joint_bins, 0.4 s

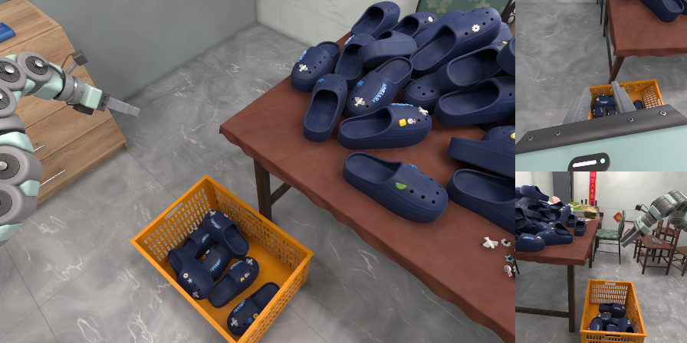R joints -32 9 31 31 41 -37 -141, 702 145 922, 62 -8 -78, 11 -98 18, 40. Torso joints 227. Base. Camera 493 -610 1518, 39 46 -80, 70 -71 -6

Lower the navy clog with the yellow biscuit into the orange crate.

139 127 130 130 142 130 130 93 128 128 128 128
